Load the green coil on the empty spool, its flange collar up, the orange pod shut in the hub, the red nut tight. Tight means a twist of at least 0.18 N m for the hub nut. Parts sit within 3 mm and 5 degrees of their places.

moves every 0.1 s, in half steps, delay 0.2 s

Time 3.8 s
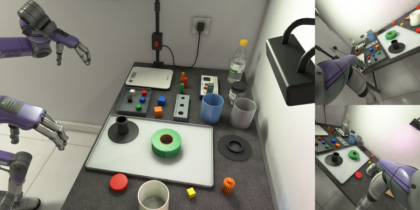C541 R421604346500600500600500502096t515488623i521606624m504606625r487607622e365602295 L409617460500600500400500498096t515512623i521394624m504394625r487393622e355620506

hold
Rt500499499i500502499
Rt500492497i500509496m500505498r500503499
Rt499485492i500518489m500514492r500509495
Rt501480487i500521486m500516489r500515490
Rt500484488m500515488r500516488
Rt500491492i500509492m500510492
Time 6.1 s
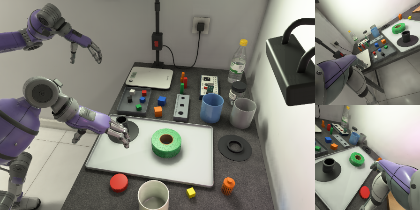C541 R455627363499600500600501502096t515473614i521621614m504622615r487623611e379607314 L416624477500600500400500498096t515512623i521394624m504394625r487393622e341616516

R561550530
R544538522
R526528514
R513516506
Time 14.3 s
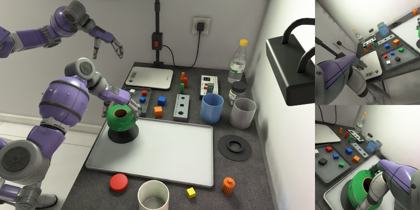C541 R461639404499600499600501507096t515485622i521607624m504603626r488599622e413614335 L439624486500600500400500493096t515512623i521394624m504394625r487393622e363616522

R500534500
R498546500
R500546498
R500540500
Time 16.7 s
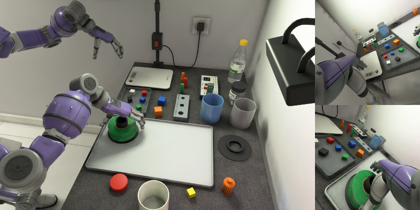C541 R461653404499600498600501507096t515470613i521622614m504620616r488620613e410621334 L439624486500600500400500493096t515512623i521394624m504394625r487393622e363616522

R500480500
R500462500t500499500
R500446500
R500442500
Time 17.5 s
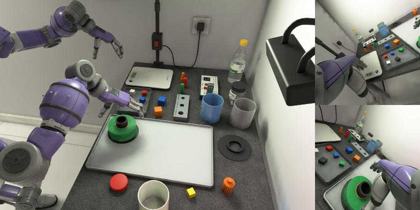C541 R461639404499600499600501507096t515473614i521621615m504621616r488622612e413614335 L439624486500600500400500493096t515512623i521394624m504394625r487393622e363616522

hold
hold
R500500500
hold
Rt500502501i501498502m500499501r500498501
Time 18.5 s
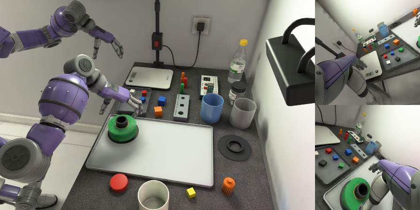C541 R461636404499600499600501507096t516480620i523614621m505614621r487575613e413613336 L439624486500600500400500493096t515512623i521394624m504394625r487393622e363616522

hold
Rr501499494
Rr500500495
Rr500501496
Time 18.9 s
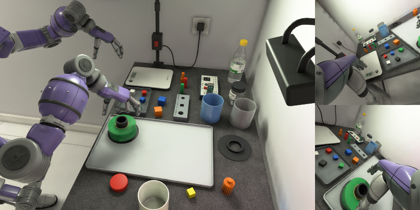C541 R461636404499600499600501507096t515488623i523605625m506607625r490540571e413613336 L439624486500600500400500493096t515512623i521394624m504394625r487393622e363616522

hold
hold
R502500498t500502501i500499500
R512500498t500510502i500494501m500494500
R527500493i500489500m500488500
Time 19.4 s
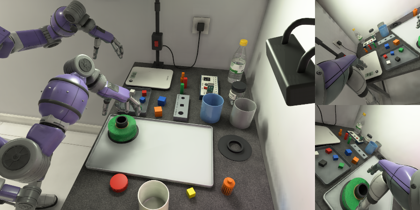C541 R461636404499600499600501507096t515488623i523604625m506606625r490540566e413613336 L439624486500600500400500493096t515512623i521394624m504394625r487393622e363616522

R554500489m500488500
R577502482t500503500m500495500e504494513
R593502480502500498500t500502499m500497500
R606506477t500502500
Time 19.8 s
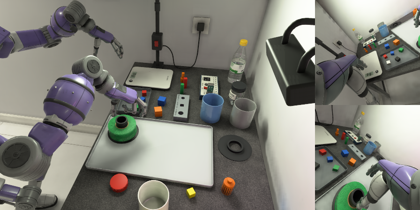C541 R470636402498600498600502507080t515498625i523592626m506594625r490540566e414611336 L439624486500600500400500493096t515512623i521394624m504394625r487393622e363616522

R608508476i500499500
R604516477t500506501i500496501m500496500r500500499
R587522481501500496500t500501500i500499500m500499500r501500500
R569530485t500504500i500498500m500498500r500500499
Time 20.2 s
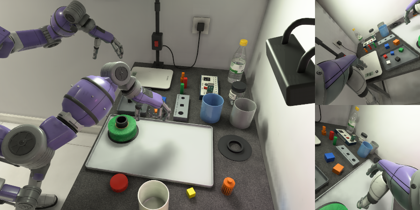C541 R491638398498600499600502507077t515500625i523592625m506593625r490540566e416608343 L439624486500600500400500493096t515512623i521394624m504394625r487393622e363616522

R541528491t500498499i501502500m501502500r500500501
R521524497
R506514501i500502500
R500506500500500498500
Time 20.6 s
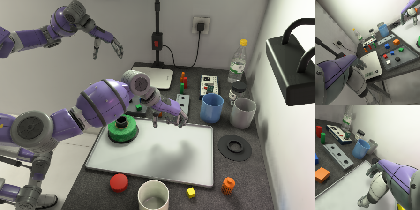C541 R504644395499600500600501507074t515503625i524591626m506592625r490540566e417605352 L439624486500600500400500493096t515512623i521394624m504394625r487393622e363616522

R500500500
hold
hold
B506498500
B518495500
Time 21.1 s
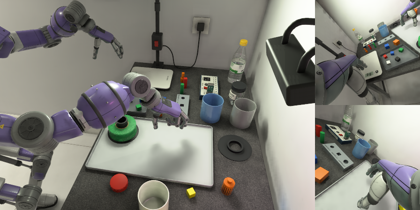C541 R504645395500600500600500507076t515501624i523592625m507593625r490540566e417606352 L439624486500600500400500493096t515512623i521394624m504394625r487393622e363616522

B531491500
B542488500
B552485500
B558483499
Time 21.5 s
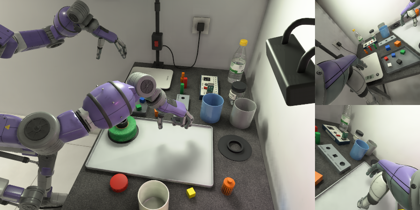C541 R511644394500600500600500507076t515501624i523592625m507593625r490540566e424606351 L446624485501600500400501493096t515512623i521394624m504394625r487393622e369616521

B559482499
B560483500
B557484500
B553485500
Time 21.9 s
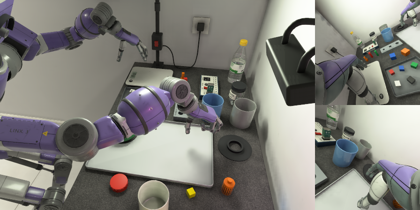C541 R535645388500600500600500507076t515501624i523592625m507593625r490540566e448606345 L471625479500600500400500494096t515512623i521394624m504394625r487393622e394616515

B544487500
B534490500
B520494500
hold
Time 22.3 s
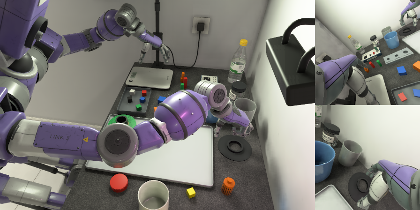C541 R559645383500600500600500507076t515501624i523592625m507593625r490540567e471606340 L494624474500600500400500494096t515512623i521394624m504394625r487393622e417616510

hold
hold
hold
hold
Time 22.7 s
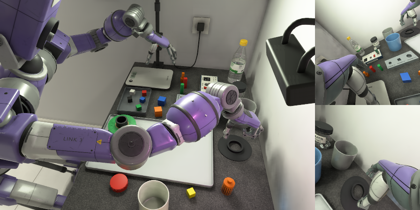C541 R564645382500600500600500507076t515501624i523592625m507593625r490540567e477606339 L499624473500600500400500494096t515512623i521394624m504394625r487393622e422616509

hold
hold
R500508500
R502520500
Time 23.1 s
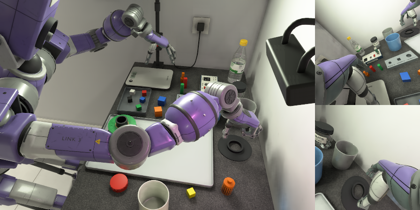C541 R563645382500600500600500507076t515501624i523592625m507593625r490540567e476606339 L499624473500600500400500494096t515512623i521394624m504394625r487393622e422616509

R502534500
R502542500
R500546500
R500540500
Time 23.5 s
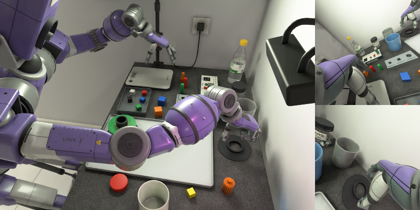C541 R564650382500600500600500507076t515501624i523592625m507593625r490540567e476608339 L499624473500600500400500494096t515512623i521394624m504394625r487393622e422616509

R500530500
R500520500e500498498
hold
R500504500
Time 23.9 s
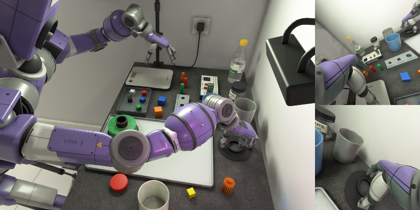C541 R564657382500600500600500507076t515501624i523592625m507593625r490540567e476611340 L499624473500600500400500494096t515512623i521394624m504394625r487393622e422616509

hold
Rm499500500
Rt500504500i500498500m500497500
R500500500t500506500i500496500m500495500
R500498498t500506500i500495500
Rt500506500i500495500m500495500
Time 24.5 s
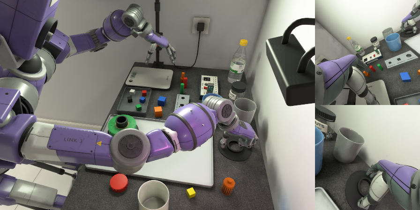C541 R564658382501600500600499507075t515502624i523592625m506592625r490540567e476611340 L499624473500600500400500494096t515512623i521394624m504394625r487393622e422616509

R500498500t500505500i500495500m500495500
Rt500505500i500495500m500495500
Rt500505500i500495500m500495500
Rt500504500i500495500m500495500
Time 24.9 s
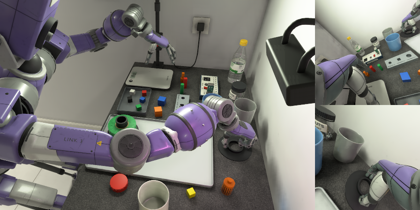C541 R564658382500600500600500507061t515509624i523585625m506586625r490540567e476610340 L499624473500600500400500494096t515512623i521394624m504394625r487393622e422616509

Rt500504500i500495500m500495500
Rt500499500i501500500m500495500
Rt500503500i500499500m500499500r500500499
Rt500509500i500497500m500499500r500500497
Rt500514499i499495499m500497499
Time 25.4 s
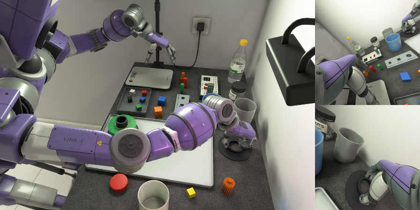C541 R564658382500600500600500507052t515513624i524579626m506580625r490540567e476610340 L499624473500600500400500494096t515512623i521394624m504394625r487393622e422616509

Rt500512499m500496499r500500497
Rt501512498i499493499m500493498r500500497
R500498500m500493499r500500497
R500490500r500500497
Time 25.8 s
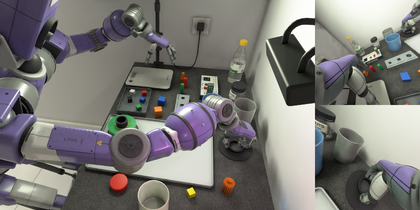C541 R564658382500600500600500507050t515515625i524580625m506580625r490540563e476610340 L499624473500600500400500494096t515512623i521394624m504394625r487393622e422616509

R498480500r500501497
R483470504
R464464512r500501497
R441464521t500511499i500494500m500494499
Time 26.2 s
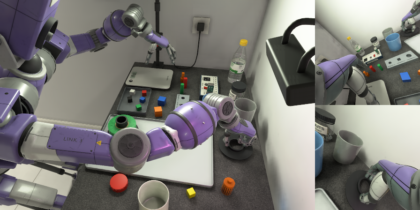C541 R564656382500600500600500507050t515515624i524579625m506579625r490541559e476609339 L499624473500600500400500494096t515512623i521394624m504394625r487393622e422616509

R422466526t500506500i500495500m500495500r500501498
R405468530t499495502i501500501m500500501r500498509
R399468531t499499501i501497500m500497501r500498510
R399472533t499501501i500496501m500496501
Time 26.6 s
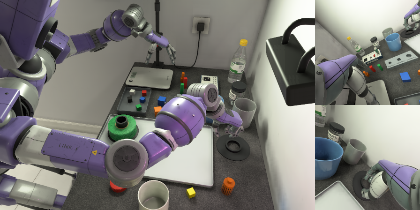C541 R552648386501600500600499507028t516528623i523571625m506571624r490542556e475609330 L499624473500600500400500494096t515512623i521394624m504394625r487393622e422616509

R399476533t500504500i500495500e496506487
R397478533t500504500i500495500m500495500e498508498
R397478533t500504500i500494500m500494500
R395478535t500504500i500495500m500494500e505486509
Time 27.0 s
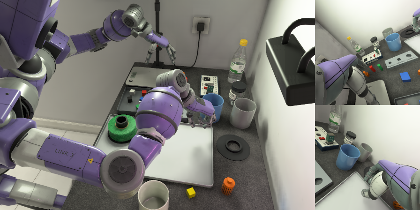C541 R528641393501600500600499507023t515528624i524566626m506567626r490540566e473610324 L499624473500600500400500494096t515512623i521394624m504394625r487393622e422616509

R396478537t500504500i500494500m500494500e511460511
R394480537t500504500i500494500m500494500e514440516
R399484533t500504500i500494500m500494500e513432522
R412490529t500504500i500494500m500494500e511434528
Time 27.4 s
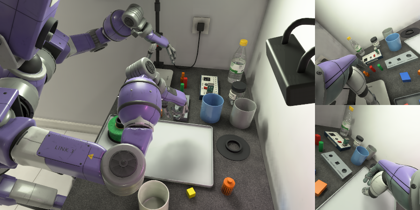C541 R509637400501600500600499507013t515532624i524560626m506560626r490540566e474607325 L499624473500600500400500494096t515512623i521394624m504394625r487393622e422616509

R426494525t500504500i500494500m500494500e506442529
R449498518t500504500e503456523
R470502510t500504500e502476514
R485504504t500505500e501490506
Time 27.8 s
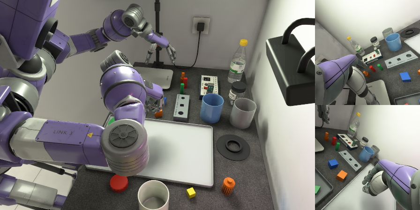C541 R488634406501600500600499507000t515538624i524552626m506552626r490540566e476594330 L499624473500600500400500494096t515512623i521394624m504394625r487393622e422616509

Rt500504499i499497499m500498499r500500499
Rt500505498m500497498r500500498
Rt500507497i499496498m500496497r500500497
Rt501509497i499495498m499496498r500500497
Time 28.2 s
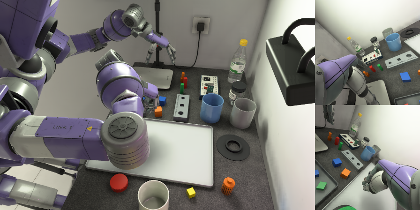C541 R485635407500600500600500507000t515541625i524551626m506551626r490540566e477590331 L499624473500600500400500494096t515512623i521394624m504394625r487393622e422615509

Rt501511496m499495497r500500497
R508502497t501505498i499500499m500501499r500500499
R521504495t500485502i501520503m501519502r500500501
R542508487t499465502i502534502m501537502r500500504
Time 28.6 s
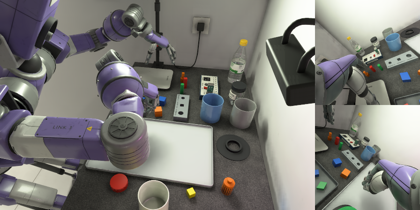C541 R486635407500600500600500507000t515543624i524550625m506550625r490540562e477590331 L499624473500600500400500494096t515512623i521394624m504394625r487393622e422615509

R567512478t500463501i500532500m500537500
R588516471t500473498i498518498
R597520466i498512498
R601520467t500495499
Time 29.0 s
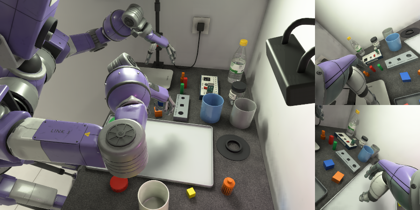C541 R494636404500600500600500507053t515514626i525580628m507583627r490540565e476591327 L499624473500600500400500494096t515512623i521394624m504394625r487393622e422615509

R605520467
R605520467
R603520467
R603520465
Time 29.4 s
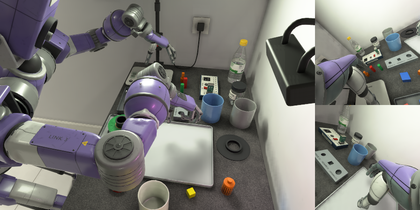C541 R519641396499600499600501507075t515502624i523592626m507592625r490540566e474594322 L499624473500600500400500494096t515512623i521394624m504394625r487393622e422615509

R605522465
R603524467
R601526469
R594526472
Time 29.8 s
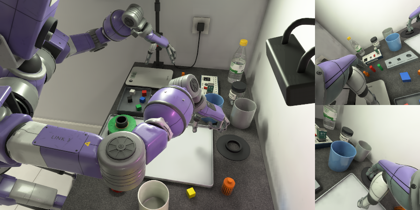C541 R541646389499600499600501507075t515502624i523592626m507592625r490540566e475597323 L499624473500600500400500494096t515512623i521394624m504394625r487393622e422615509

R577522478
R557520483
R534516490
R517510496
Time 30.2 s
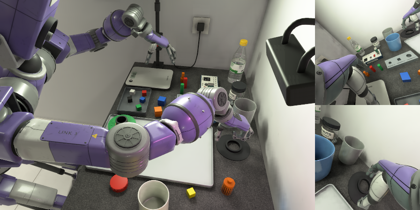C541 R559651383499600500600501507075t515502624i523592626m507592625r490540566e477599333 L499624473500600500400500494096t515512623i521394624m504394625r487393622e422615509

hold
hold
hold
R500502500
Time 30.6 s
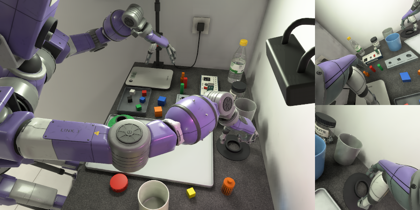C541 R563653382500600500600500507075t515502624i523592626m507592625r490540566e477601336 L499624473500600500400500494096t515512623i521394624m504394625r487393622e422615509

R500506500
R500512502
R502518502
R502522502
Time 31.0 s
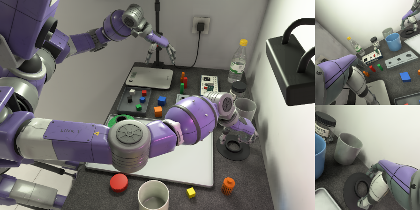C541 R563653382500600500600500507075t515502624i523592626m507592625r490540566e477601336 L499624473500600500400500494096t515512623i521394624m504394625r487393622e422615509

R500518500
R500512500
hold
hold
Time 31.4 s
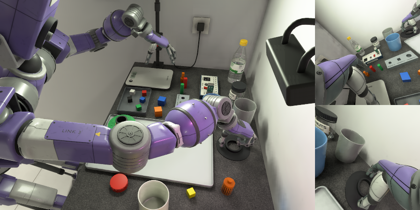C541 R563657382500600500600500507075t515502624i523592626m507592625r490540566e477603337 L499624473500600500400500494096t515512623i521394624m504394625r487393622e422615509

hold
Rt500507500i500496500m500495500
hold
Rt500506500i500496500m500495500
Rt500505500i500496500m500495500
Rt500505500i500496500m500495500
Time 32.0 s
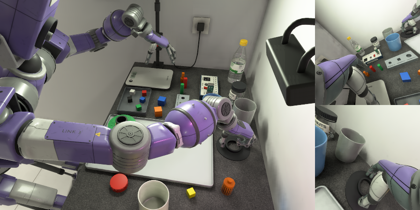C541 R563658382500600500600500507067t515507624i523589626m506588625r490540566e477603337 L499624473500600500400500494096t515512623i521394624m504394625r487393622e422615509

Rt500505500i500496500m500495500
Rt500504500i500496500m500495500
Rt500499500i500496500m500495500
Ri500496500m500495500
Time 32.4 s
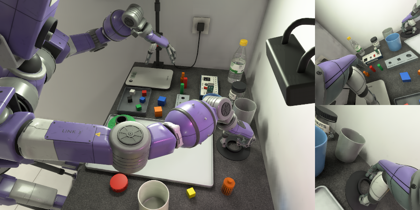C541 R563658382500600500600500507058t515511624i523585626m506584625r490540566e477603337 L499624473500600500400500494096t515512623i521394624m504394625r487393622e422615509

Ri500495500m500500501
Ri500495500m500501500
Ri500495500
Ri500495500
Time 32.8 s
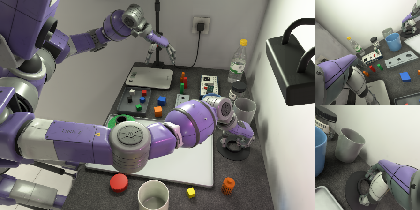C541 R563658382500600500600500507054t515510624i523579626m506579625r490540566e477603337 L499624473500600500400500494096t515512623i521394624m504394625r487393622e422615509

Rt500505500i500498500m500497500
Rt500510499i500497499m500495499r500500498
R498500500t500514499i500495499m500494499r500500497
R500496500r500500497
R500492500i499493499m500494499r500500497
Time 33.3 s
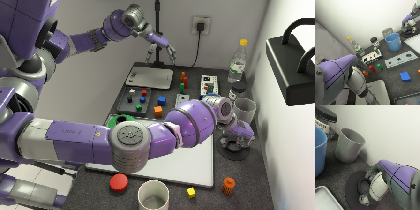C541 R563658382500600500600500507051t515511624i524577626m506578625r490540565e477603337 L499624473500600500400500494096t515512623i521394624m504394625r487393622e422615509

R500486500t501512499r500500497
R500482500r500500497
R500480500
R500482500r500501497
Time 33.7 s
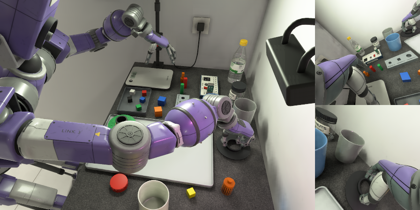C541 R563656382500600500600500507050t515513624i524577625m506578625r490540561e477602337 L499624473500600500400500494096t515512623i521394624m504394625r487393622e422615509

R500486500
R500492500
Rr500501499
hold
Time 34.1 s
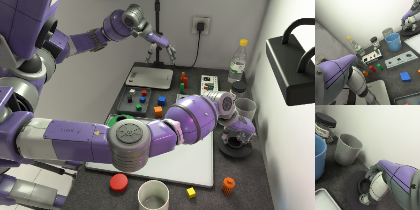C541 R563653382500600500600500507050t515513624i524577625m506578625r490541557e477601336 L499624473500600500400500494096t515512623i521394624m504394625r487393622e422615509

hold
R498492502r500501499
R490484503
R473474507
R454468512
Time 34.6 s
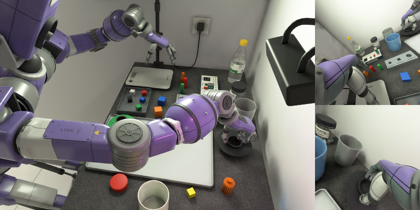C541 R562652382500600500600500507050t515513624i524577625m506578625r490542556e477600336 L499624473500600500400500494096t515512623i521394624m504394625r487393622e422615509

R431464519
R414464523
R404466526
R400470527
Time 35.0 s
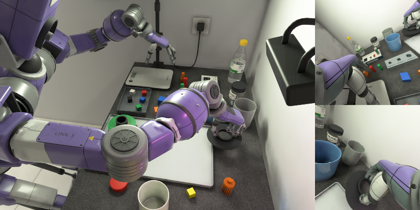C541 R551644386501600500600499507050t515513624i524577625m506578625r490543556e476597328 L499624473500600500400500494096t515512623i521394624m504394625r487393622e422615509

R397472529
R395476529
R398480527
R402482528
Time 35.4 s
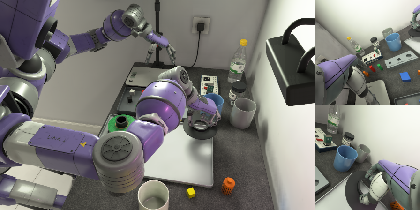C541 R529638392501600500600499507050t515513624i524577625m506578625r490543556e474593320 L499624473500600500400500494096t515512623i521394624m504394625r487393622e422615509

R410486525
R425492521
R448500515
R470504510
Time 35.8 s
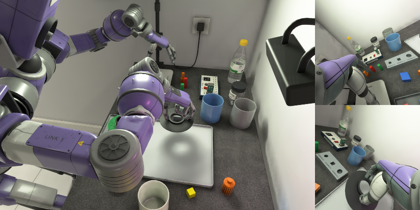C541 R511635396501600500600499507050t515513624i524577625m506578625r490543556e474591319 L499624473500600500400500494096t515512623i521394624m504394625r487393622e422615509

R487504504
hold
hold
hold
